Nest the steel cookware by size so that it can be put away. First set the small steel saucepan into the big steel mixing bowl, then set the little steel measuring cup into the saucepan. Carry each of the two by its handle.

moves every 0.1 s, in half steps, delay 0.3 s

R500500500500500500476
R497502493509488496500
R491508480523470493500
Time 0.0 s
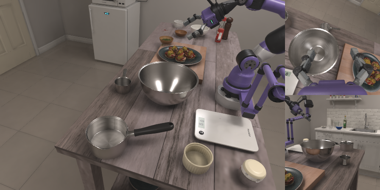C537 R545561435423562514497475597082

R487514468536452488500
R486518458547438485500
R484518454552430485500
R482520453554428487500
R482520453552426488500
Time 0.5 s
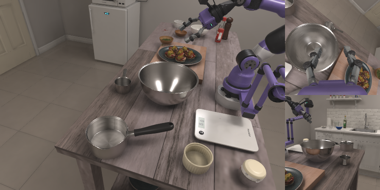C537 R543563430424565506470457585057

R484520454551424490500
R485520457552424493500
R485522457551422494500
R486520455549422498500
R486520455548422499500
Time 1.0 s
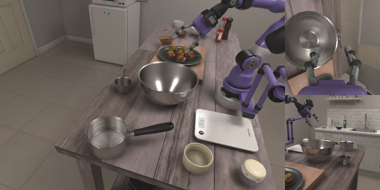C537 R539569418434574491426435517058

R485520457549420501500
R485520457548420502500
R485520457544420505500
R485522457543418506500
R485522457545418507500
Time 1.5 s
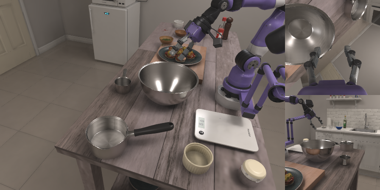C537 R534574406445582483444449435058

R485520457544418509500
R485520457543418511500
R484520459543418511500
R484520459543416511500
R484520459540416511500
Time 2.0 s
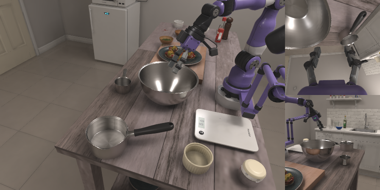C537 R530580394455587480514485402058

R484520459539416513500
R484522459539416513500
R484522459538416515500
R484522459538416515500
R482524460540416516500
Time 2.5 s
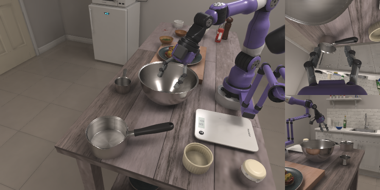C537 R525586382461590482579523444058

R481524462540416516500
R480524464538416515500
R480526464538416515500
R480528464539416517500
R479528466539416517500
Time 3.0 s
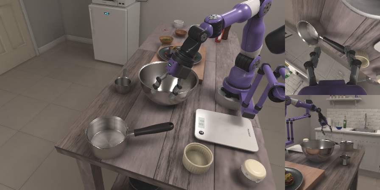C537 R521593371462591485587541528058

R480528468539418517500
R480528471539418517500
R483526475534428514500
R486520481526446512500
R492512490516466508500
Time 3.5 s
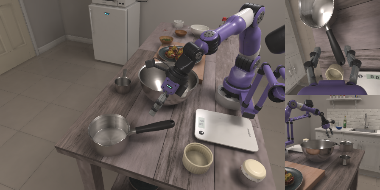C537 R515601362459590488531526591058

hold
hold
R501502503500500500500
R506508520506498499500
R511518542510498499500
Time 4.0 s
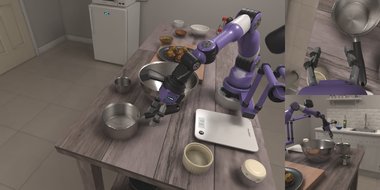C537 R513604358456589488495510599058

R514528561514496500500
R512538567518494502500
R499550554516496501500
R486560534512498500500
R481554514506498502500
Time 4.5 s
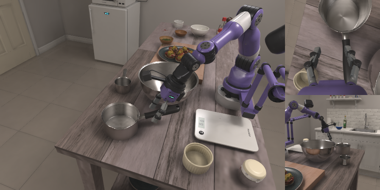C537 R515609368457590495492502600058

R483538504
R490518501
hold
hold
R505500508
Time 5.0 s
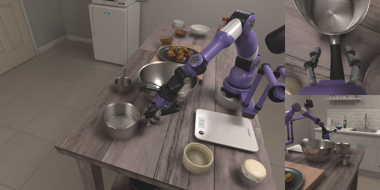C537 R511622375456590500490495599058

R508500514
R505500510
hold
hold
hold
R500500500500500500460
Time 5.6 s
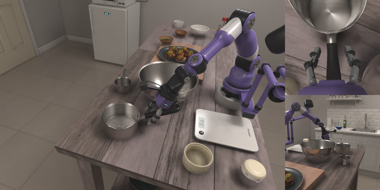C537 R512622377456590500490495599058

R500500500500500500460
R500500500500500500460
R500500500500502500460
R500500500500500500460
hold
R501490498501502498500
R502472497502504497500
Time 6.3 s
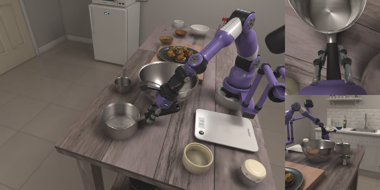C537 R512622377456590500490495599024

R502444497499506497500
R506418499499506497500
R512400507497506498500
R515392517494506498500
R521392527494506498500
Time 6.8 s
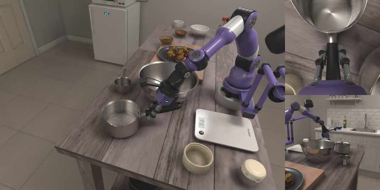C537 R513616376459591502493495600024

R528396534494504501500
R536406544494504501500
R547420556494506498500
R558438565494508498500
R568454572497510498500
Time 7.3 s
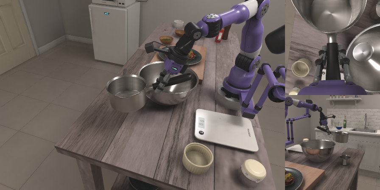C537 R519589382462592500498499600024

R573472575498512496500
R575492576499512494500
R569506567500510496500
R552516552502508497500
R534518533502506497500
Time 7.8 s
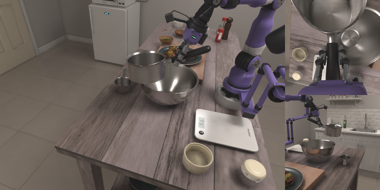C537 R535573400465594498506505600024

hold
R502500504
R499498502501500503500
hold
R506508506
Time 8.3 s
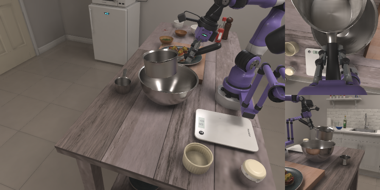C537 R547577411469595500512504599024

R516524515501502498500
R527546522501506491500
R533566526502508485500
R528578523505506484500
R518584513507506485500
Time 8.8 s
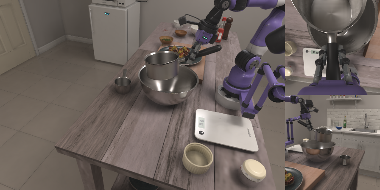C537 R550581414471596501514503599024

R508578505505504489500
R504562500503502495500
R503542499
R501524498502500504500
R501510498
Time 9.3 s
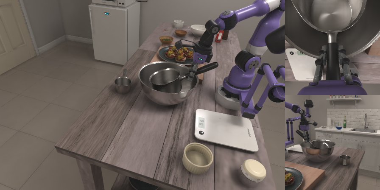C537 R555603418485599506519497598024

hold
hold
hold
R498500499500500500521
hold
hold
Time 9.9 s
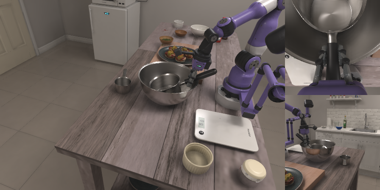C537 R555608417484599507519496598024

hold
hold
hold
R493484503499504502500
R482456505496514507500
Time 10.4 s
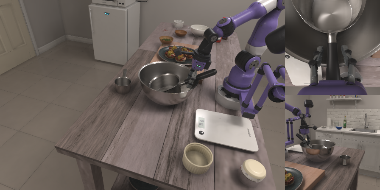C537 R555608417484599507519496598045

R465430514491528511500
R446416525486544515500
R425428540483556515500
R405456553484562514500
R393482560487562509500
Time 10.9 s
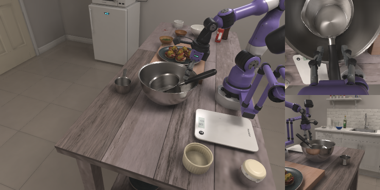C537 R549597419479598505534503594045

R389498562489558507500
R390510561490554505500
R390520561492552505500
R394530558492552505500
R397538553492552502500
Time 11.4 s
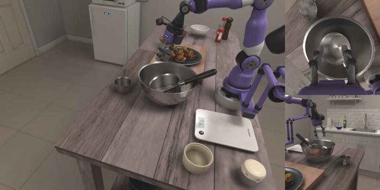C537 R523589434474596505577518561045

R407546550492548502500
R421552542492544502500
R435552535492538502500
R452546527494530501500
R468536517496522502500
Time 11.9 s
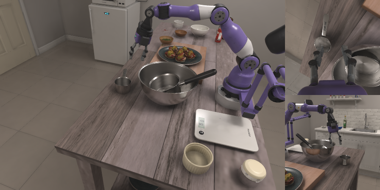C537 R496598448477597509596521518045

R483520508498512503500
hold
hold
hold
R496520502503500499500
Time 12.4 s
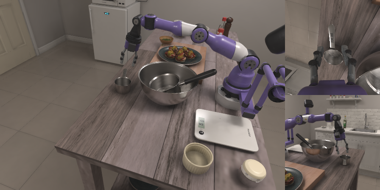C537 R487607453478597509597522497045

R490540505
R487554509503500499500
R486560510504500500500
R489552507
R492536505
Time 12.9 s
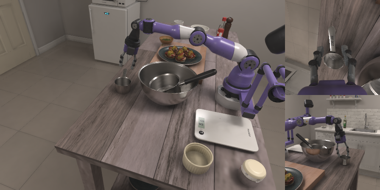C537 R485613454478597510597522497045

R496518502
hold
hold
R500498500500500500460
R500500500500500500460
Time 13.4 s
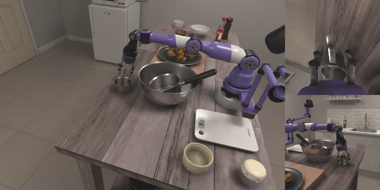C537 R483623456478597512597522498045

R500500500500500500460
hold
R500500500500500500465
hold
R500496500
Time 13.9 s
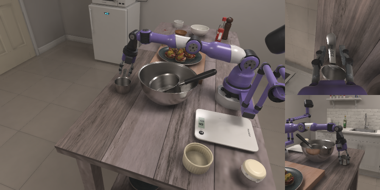C537 R483623456478597512597522498025

R504478500500504500500
R510454499497510501500
R520426498496516502500
R528404497498522503500
R538394496498524503500
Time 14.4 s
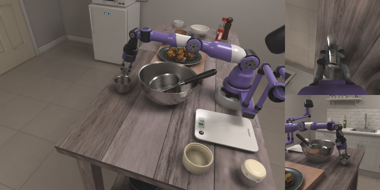C537 R484619456478597512597523495017

R548396492496526502500
R565406487496526500500
R583422481496524495500
R599444475498524489500
R609468470499524483500
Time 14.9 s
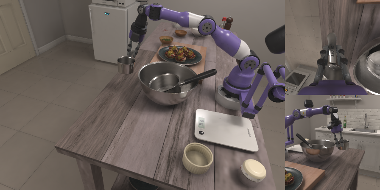C537 R494593454478596514593525474017

R616494467501524479500
R614512466503524476500
R592522471505522477500
R567528476506520480500
R537520486504512486500
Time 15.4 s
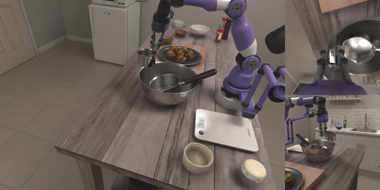C537 R521582447492598518587515454017

hold
hold
hold
R519520493502502494500
R535540486506506487500
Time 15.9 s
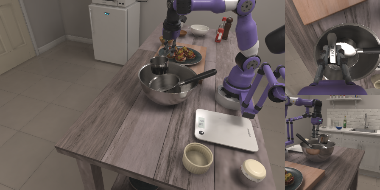C537 R533586443506597522583507445017

R534558479513514480500
R526568474518522471500
R517566480517520473500
R507556488511514479500
R499538494506508487500
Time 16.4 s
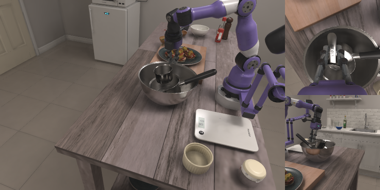C537 R539596439520594528579502439017

R495522497502502494500
R497510498
hold
hold
hold
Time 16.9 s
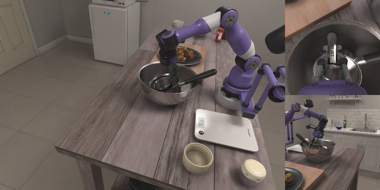C537 R540608437536587533573496432017

hold
R499500502500500500527
hold
hold
hold
hold
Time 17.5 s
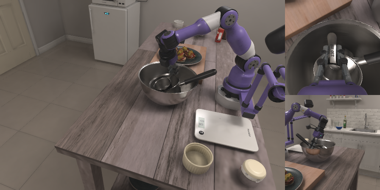C537 R540608437536588533573496432017

hold
hold
hold
R496486495496496502500
R489462488491490511500
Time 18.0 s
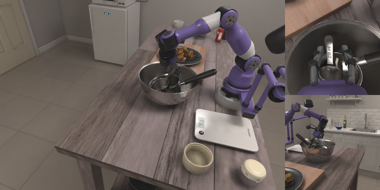C537 R540608437536588533573496432044

R481444485486490522500
R479438484482492531500
R482436487481496538500
R486432491483498539500
R491438492485500535500
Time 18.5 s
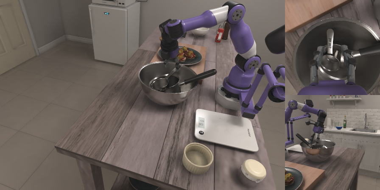C537 R537599435523593527577499437044

R494450494489500529500
R495468497493498519500
R498486499
R500496500499500502500
hold
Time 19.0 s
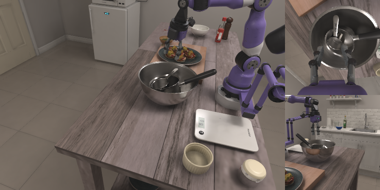C537 R534583432492599514576515437044

hold
hold
hold
hold
hold
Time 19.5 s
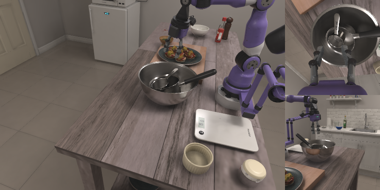C537 R534582432490599513576516437044

hold
hold
hold
hold
hold
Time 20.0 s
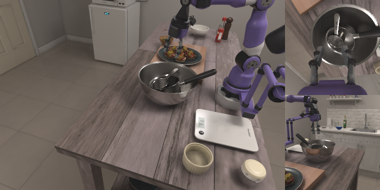C537 R534582432490599513576516437044

done
